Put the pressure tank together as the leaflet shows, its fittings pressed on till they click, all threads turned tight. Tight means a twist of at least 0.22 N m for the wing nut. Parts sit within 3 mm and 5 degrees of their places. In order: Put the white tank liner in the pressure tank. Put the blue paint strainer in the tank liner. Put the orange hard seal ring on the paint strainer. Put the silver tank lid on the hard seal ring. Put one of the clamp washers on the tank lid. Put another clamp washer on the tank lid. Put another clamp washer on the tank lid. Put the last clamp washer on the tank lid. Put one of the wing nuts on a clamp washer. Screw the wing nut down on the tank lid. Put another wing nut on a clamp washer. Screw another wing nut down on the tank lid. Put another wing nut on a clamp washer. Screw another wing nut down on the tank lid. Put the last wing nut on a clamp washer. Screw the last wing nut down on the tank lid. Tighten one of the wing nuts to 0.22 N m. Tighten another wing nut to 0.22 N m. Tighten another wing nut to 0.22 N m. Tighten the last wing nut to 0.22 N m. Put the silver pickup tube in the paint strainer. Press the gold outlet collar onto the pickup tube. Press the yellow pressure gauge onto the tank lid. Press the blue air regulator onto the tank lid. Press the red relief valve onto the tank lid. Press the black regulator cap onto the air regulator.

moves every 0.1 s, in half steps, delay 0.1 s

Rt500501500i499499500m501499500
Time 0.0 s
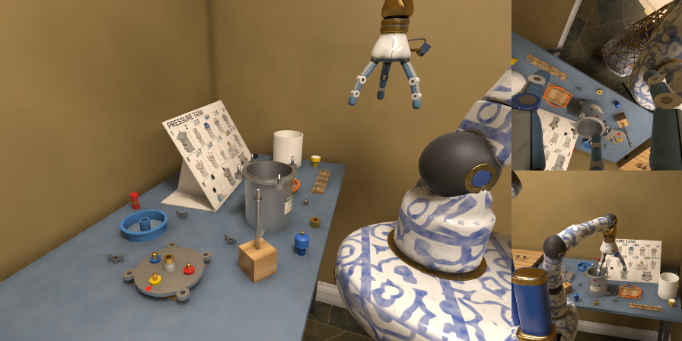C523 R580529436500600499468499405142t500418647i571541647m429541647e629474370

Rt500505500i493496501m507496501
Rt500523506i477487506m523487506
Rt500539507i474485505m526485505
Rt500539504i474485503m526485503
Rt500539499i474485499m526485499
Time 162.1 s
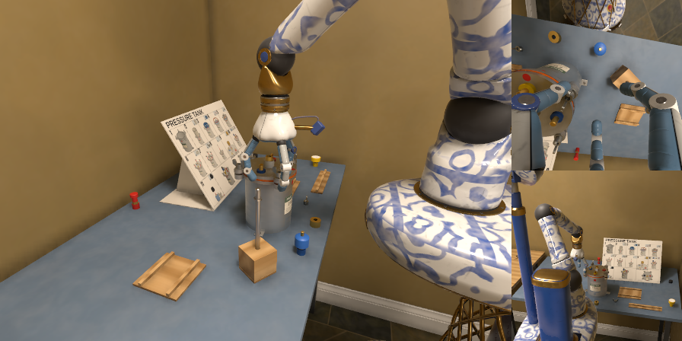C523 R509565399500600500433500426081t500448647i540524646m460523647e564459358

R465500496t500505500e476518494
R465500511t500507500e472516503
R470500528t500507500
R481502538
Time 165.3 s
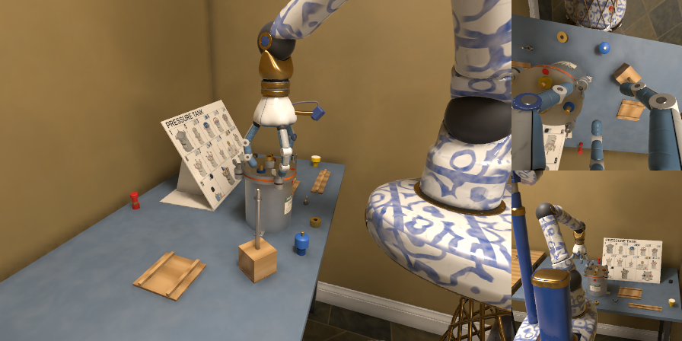C523 R510559404500600500433500426077t500453647i540524646m460523647e566456361

hold
R505480509t500505497i495497496m505497496
R514462523500498500500t500510492i490494490m510494490
R531470553500494500500t500512489i489493488m510494488
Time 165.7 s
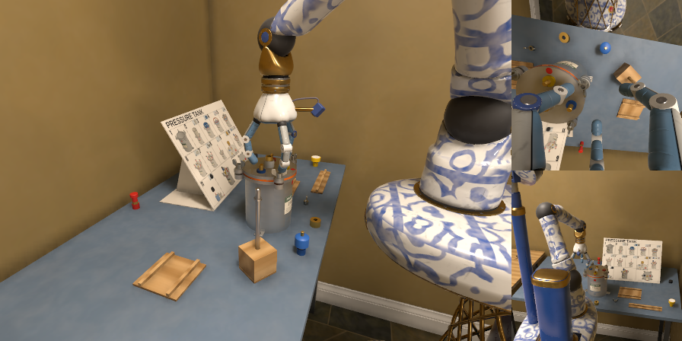C523 R511555407500600500433500425066t500458643i535520643m465520643e569454363

R545490581500492500500t500512489i490494490m510494490e509488539
R554504600500490500500t500508496i500500501m500500501e498494545
R562510608500490500500t500501501i498499501m502499501e489496550
R563512611500490500500t500495503i498499498m502499498
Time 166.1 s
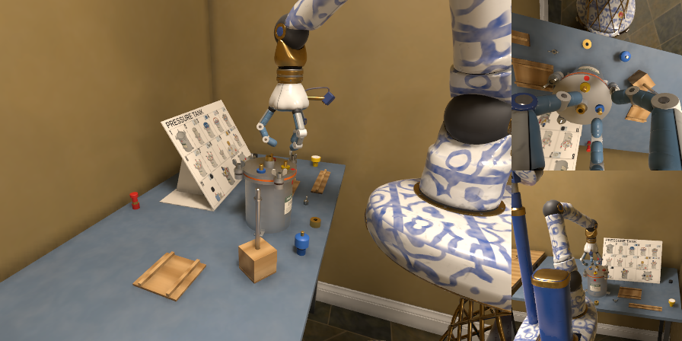C523 R521554424500600499438499421048t500470634i528516636m471517636e570452370

R562516608503490499500t500498498i498499496m502499495
R557528599503492499500t500503496i499499497m501499497
R549544587502492501500t500505497i498499499m502499499e462522553
R534574561e447532551
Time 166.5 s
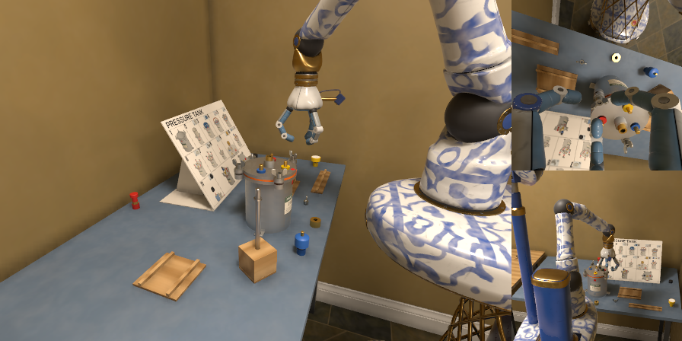C523 R534559446500600499443499418045t500469634i526515633m474515633e565453382

R521602537502496501500e441542550
R513618521t500498500i498499499m502499499e437550553
R510624513t500500499i495497498m505497498
R507618510t500501500i501500500m500499500
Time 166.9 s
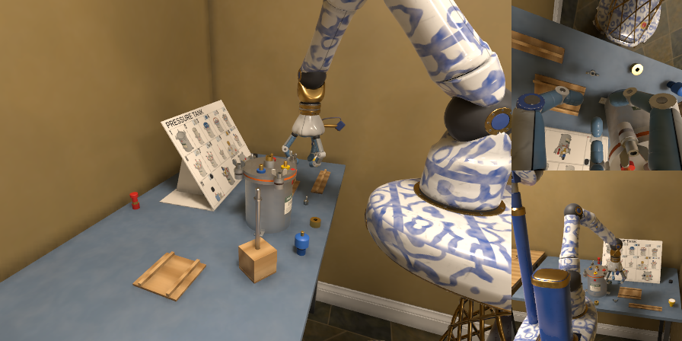C523 R539585454500600499446500416039t500470633i523513632m477513632e550465398

R505604509502500501500t500500499i499499499m501499499
R504576506t500501500i503501501m498501501
R503546503t500501500e485528524
R500522500
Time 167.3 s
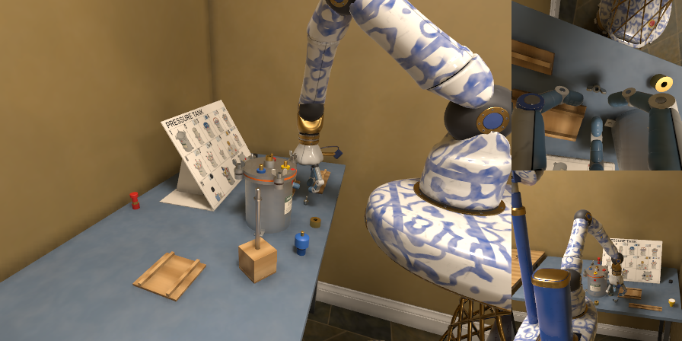C523 R540602456501600500446500416039t500471633i524513632m477513632e544474407

R499506497
Rm499501500
hold
hold
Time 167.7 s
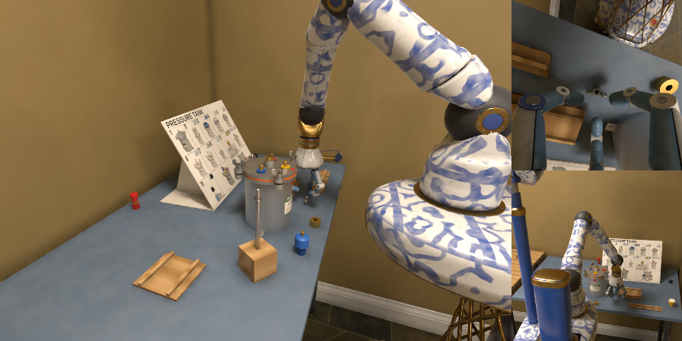C523 R540603456500600500446500416040t500472633i524513632m476514633e544475407

R503518499
R504536500
R504540500500498500500
R502536501
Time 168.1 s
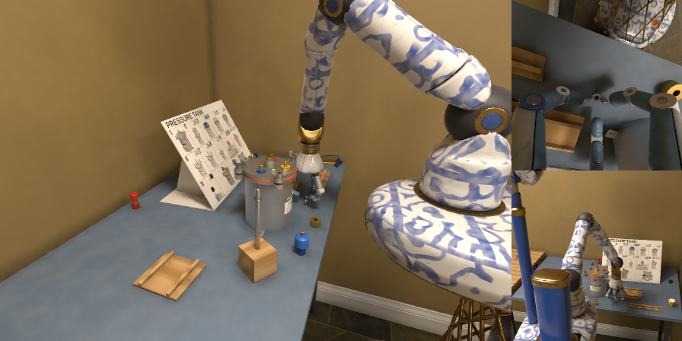C523 R541609456501600500447500415040t500472633i524514632m476514633e542478411

R500528500499500502500
R500516500
R500508500
hold
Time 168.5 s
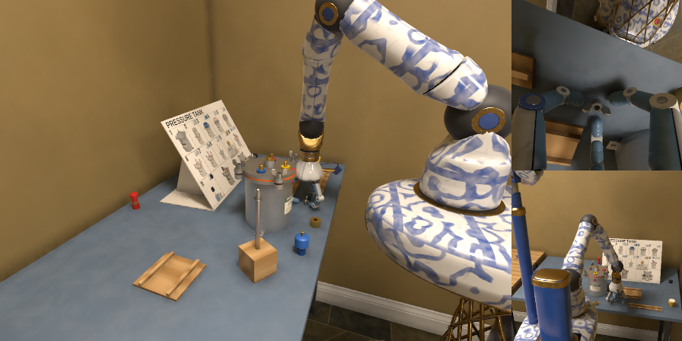C523 R541613456500600500447500415040t500472633i524514632m476514633e542480414

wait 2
Rt500503500i497499500m502499500
Rt500505500i496498500m504498500
Rt500505500i496498500
Rt500504500i496498500m504497500
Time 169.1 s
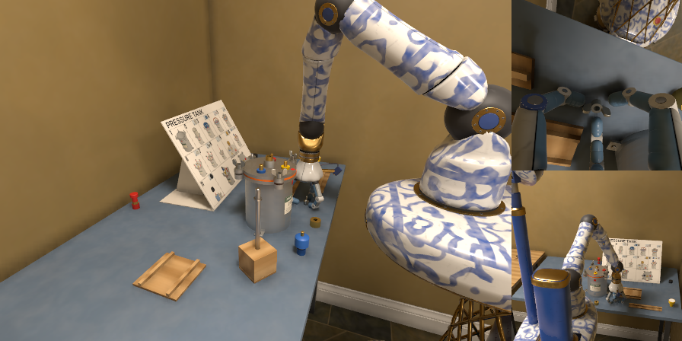C523 R541613456500600500447500415034t500475633i522512633m478513633e542480414

Rt500503500i496498500m504497500
Rt500503500i496498500m504497500
Rt500503500i496498500m504498500
Rt500503500i496498500m504498500
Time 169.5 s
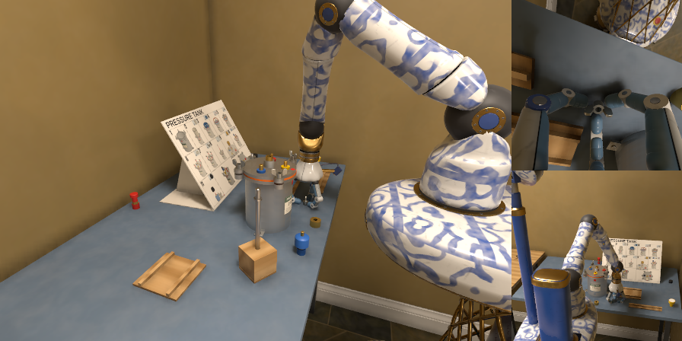C523 R541613456500600500447500415025t500479633i518510633m482510633e542480414

Rt500504500i496498500m504498500
Rt500504500i496497500m504498500
Rt500504500i496497500m504498500
Rt500504500i500500499m501500500
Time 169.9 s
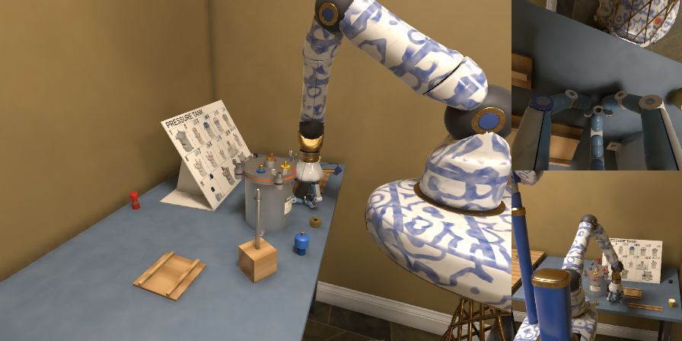C523 R541613456500600500447500415016t500484633i514508633m486508633e542480414

Rt500505500i500501500
Rt500500499i499500499m501500499
Rt500500498i495498498m505497497
Rt500502497i492496495m508495495
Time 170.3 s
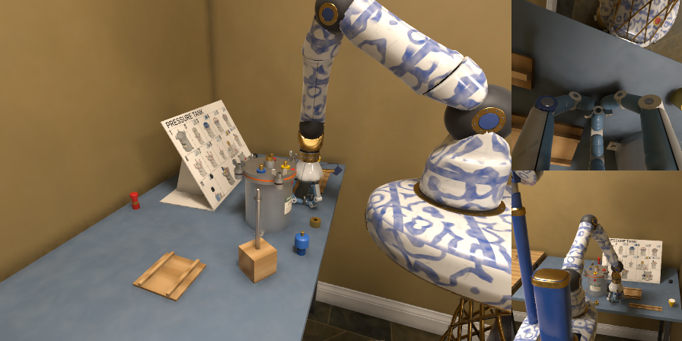C523 R541613456500600500447500415014t500487633i514507633m486508633e542480414

R500494500t500505497i491496495m509495495
R500470500t500504498
R498440499e508466458
R490408498m508497495
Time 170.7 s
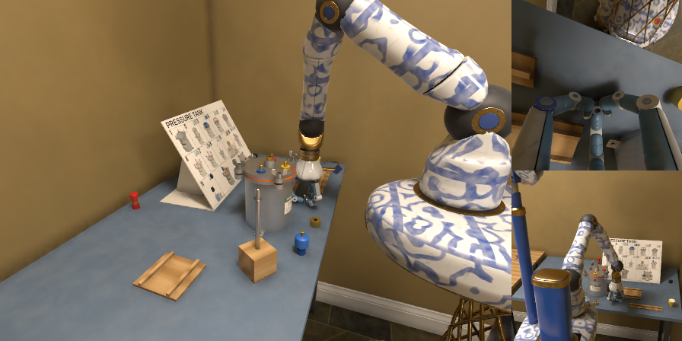C523 R541609456500600500447500415011t500487631i512506632m487506633e543476410

R482388496
R479380497e532444431
R475378498499500497500
R471378496
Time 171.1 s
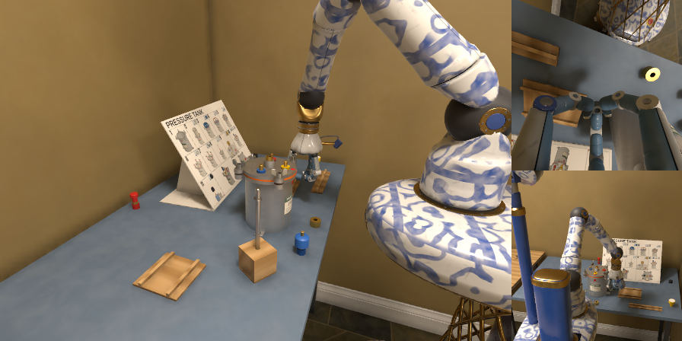C523 R537585455499600500446499416011t500487631i512506632m487506632e551464396

R469382495
R457404494e523480462
R436428492e498500471
R408462486e471520481
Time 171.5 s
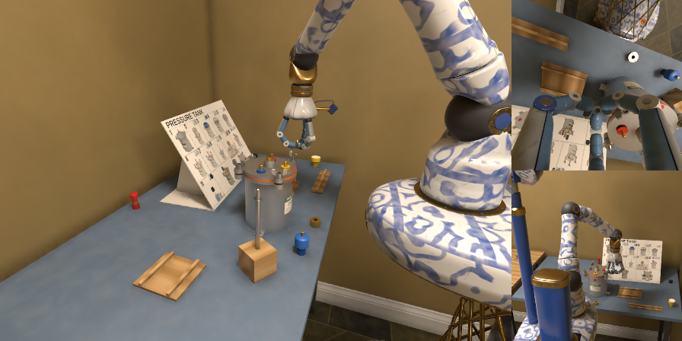C523 R529562453499600500446500416011t500487631i512506632m487506632e556459388

R392490481e452534490
R390510482
R401516483500500500500
R429516488
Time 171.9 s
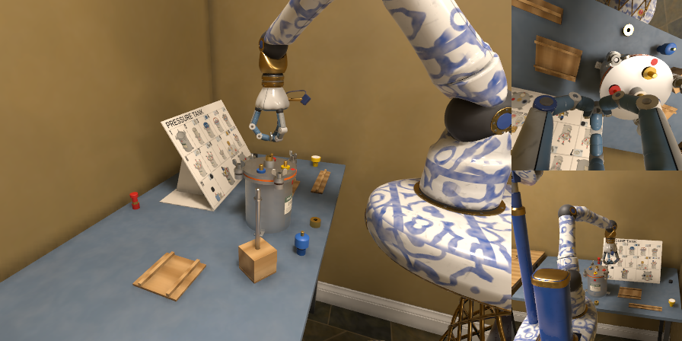C523 R507560450501600500447500415011t500487631i512506632m487506632e546467387

R456512492
R477506497
hold
hold
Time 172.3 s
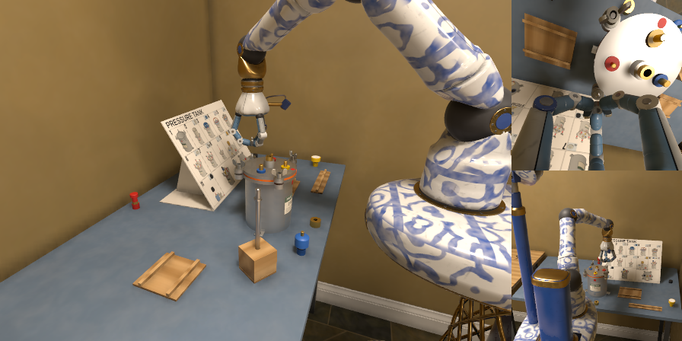C523 R498562448501600500447500415011t500487631i512506632m487506632e543470387

hold
hold
R501518498503500499500
R503532497
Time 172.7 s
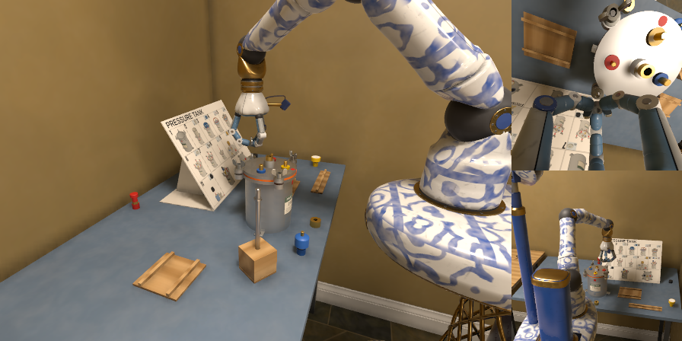C523 R498563448500600500447500415011t500487631i512506632m487506632e542471387

R502532496503500499500
R501520498e490512493
R501510498
hold
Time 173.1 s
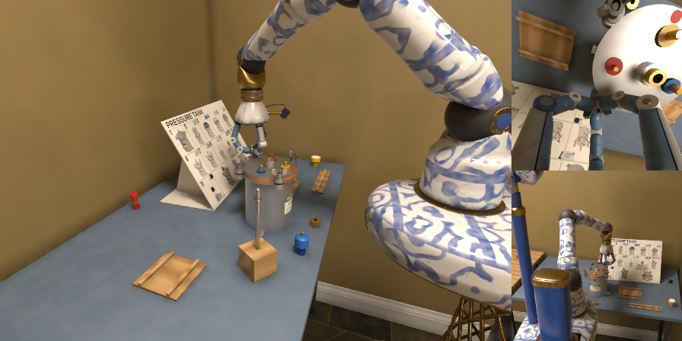C523 R498568448501600502447502415011t500487631i512506632m487506632e541473386

hold
hold
R500502500500502500500i493498496m509498494
R502504501500510500500t500501499i495500497m507499496
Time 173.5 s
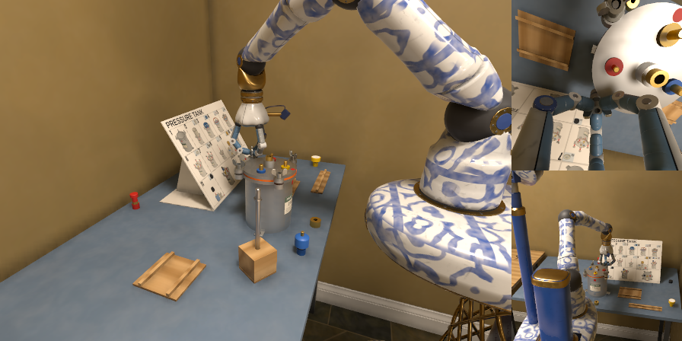C523 R498569448501600502446502416011t500487631i512505632m487506632e540473386

R500504500500544500500
R501502498501580498500t500502499i494500497
R501502498501600498500i493500497m507497496e479526478
R499502497501604498500t500503498i492500497m508496495
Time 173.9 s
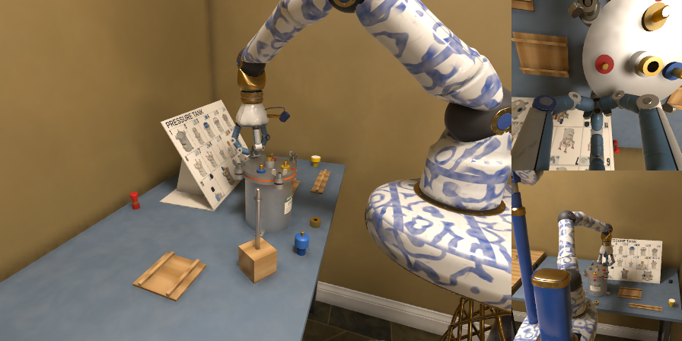C523 R498569448502600501417502444011t500487631i513505632m488508632e538476383

R498502499499606497500
R498502499499606497500e479530484
R498502499501606498500
R497502501501606498500i491500496m508495495e480530485
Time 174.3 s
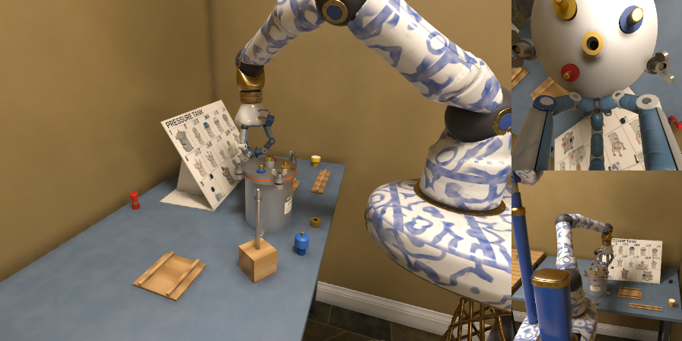C523 R498569447502600500402502518011t500487631i513505632m488508632e534482380

R499504502500606500500
R499504502500606500500e483530488
R498502504499608497500
R498502504499600497500
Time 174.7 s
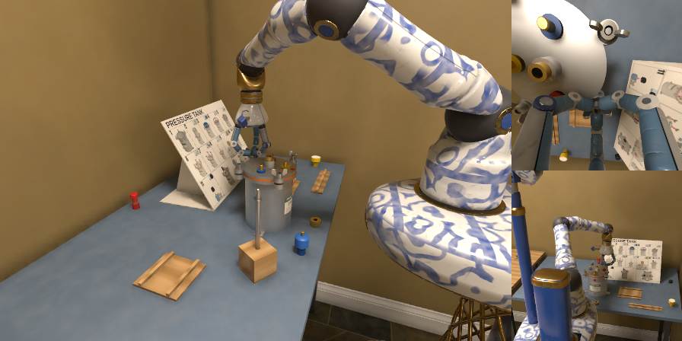C523 R498569447501600499443501582011t500487631i512505632m488507632e531487377

R498500504500562500500
R499496502500524500500
hold
R501496503
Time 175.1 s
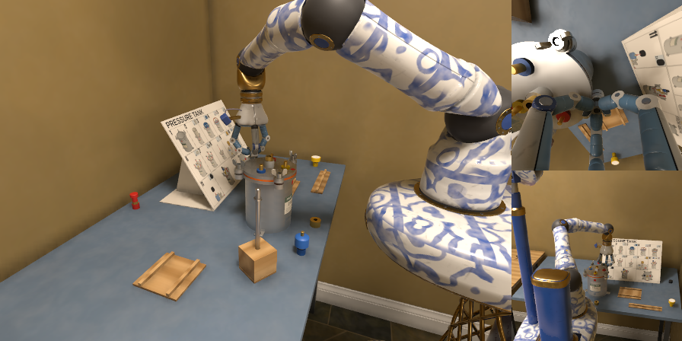C523 R498569447500600498478502598011t500487632i512505632m487507632e530489377

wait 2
R501496503t500503498i494500497m506497496
R503494503t500501499i498500499m502499499
Rt500499500i501500500m499500500
R503494503500498500500t500499500i501501500m499501500
Rt500498500m498501500
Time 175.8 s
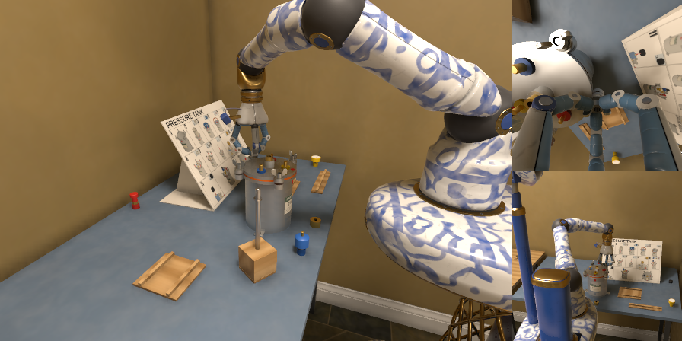C523 R498568447501600498478502598013t500486632i514504633m487507632e530488377

R501498503500500500500t500498500i501502499m497502500
R495494507t500494500i504505499m495503500
R487490510t500487500i510509499m491506500
R484488512502500501500t500484501i516514500m487508502e495508507
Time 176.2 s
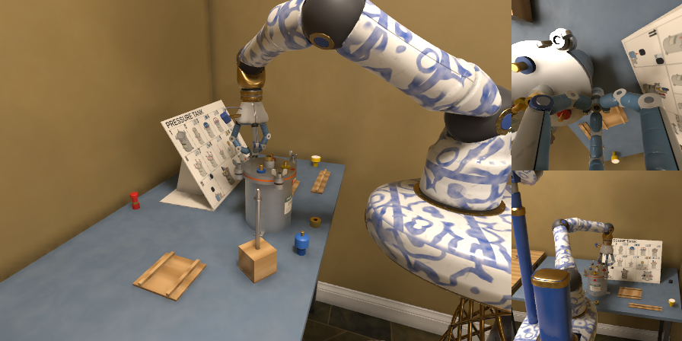C523 R497567448501600498478502597022t500481632i517507632m483509632e530488378

R484488512t500485505i518513507m485509508
R485488513t500484514i513509513m485509513
R486492516502500501500t500486513i511506513m487508512
R486496516
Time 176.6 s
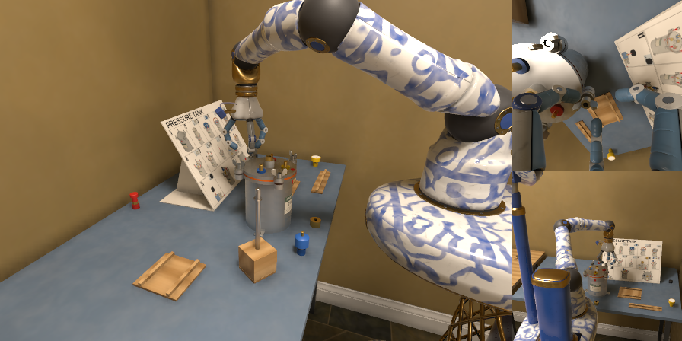C523 R494565451501600499478501597065t500460642i536521642m465520643e529490380

R485498515501500503500t500496502
R487498520
R488498527
R495500531t500499500
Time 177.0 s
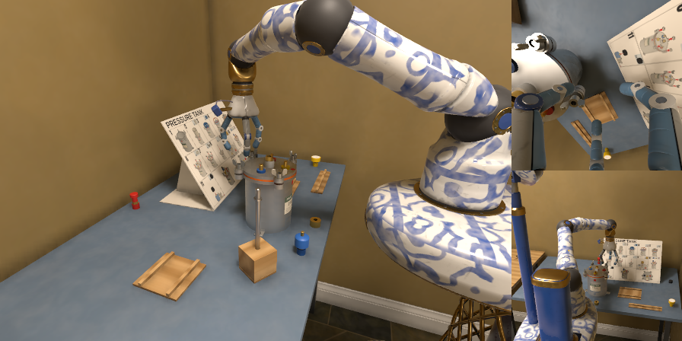C523 R491564455500600500478500597076t500454647i540523647m460523647e528491385

R503500532
R511500529
R516500524
R521500518e499502506
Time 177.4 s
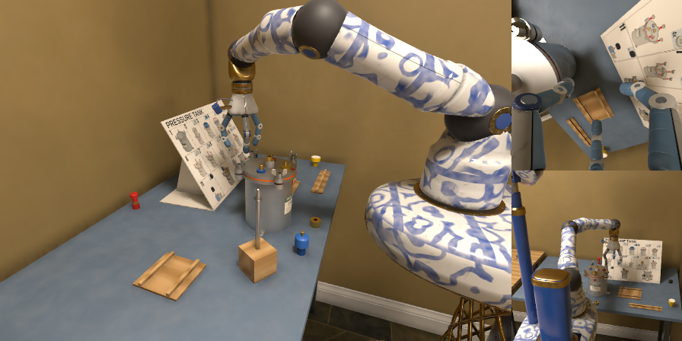C523 R492565461500600500478500598078t500452647i540523647m460523647e528492390

R525500513t500502500
R529500504t500503500
R532498497
R528498486
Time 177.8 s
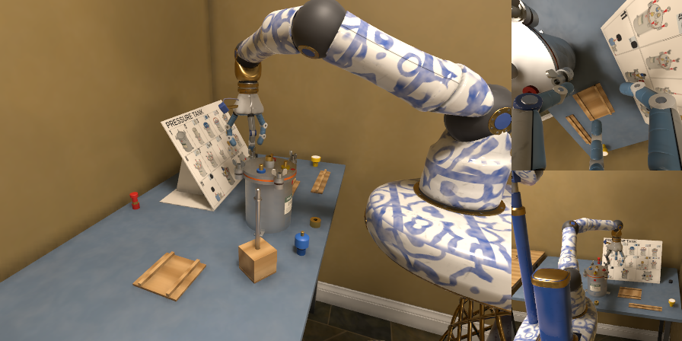C523 R497565463499600500478500598076t500455647i540523647m460523647e529491389

R520500480
R511500485t500497500
R505500493
Rt500496500
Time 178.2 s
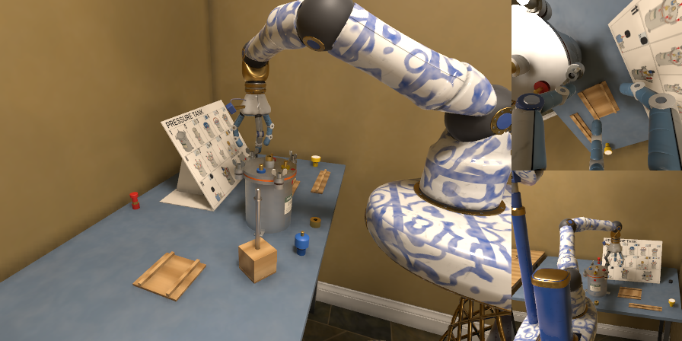C523 R500564461499600500478500598075t500457647i540523647m460523647e530489386

Rt500495500
R500500496
R497500481
R495500467t500496500
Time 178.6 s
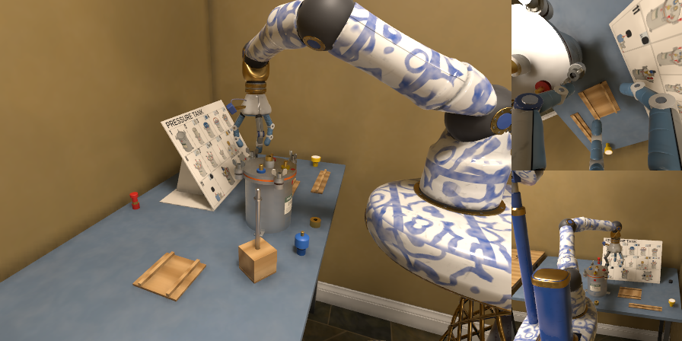C523 R500565460500600500478500598076t500454646i540523647m460523647e530488385

R484500467
R473500477t500496500e494512484
R465500491
R465500504
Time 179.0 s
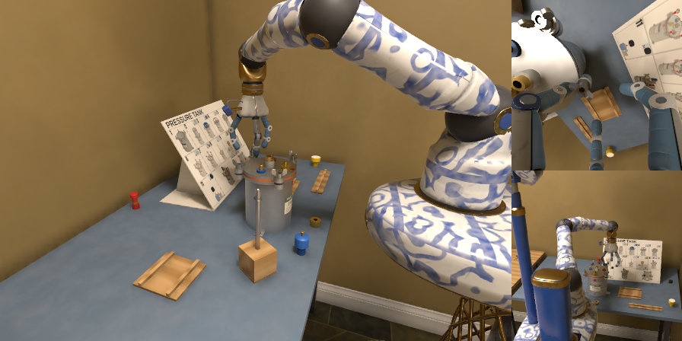C523 R496565454500600500478500597078t500451646i540523647m460523647e529490382

R473500521t500501500
R484500532t500504500
R499500537t500505500
R513500534t500506500
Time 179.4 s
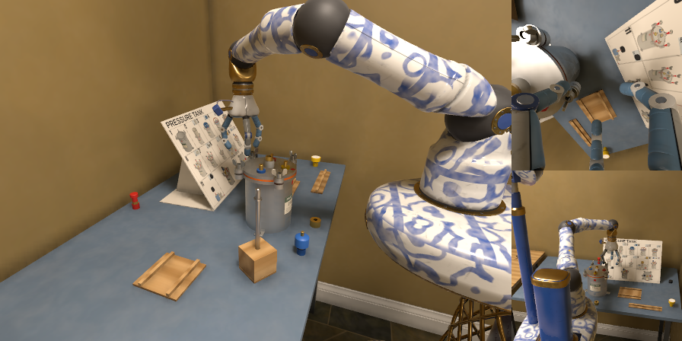C523 R491565458500600500478500597081t500448647i540523647m460523647e528492388

R526500525t500507500
R539500515t500507500
R548502501t500505500
R538500484t500501500e506488472
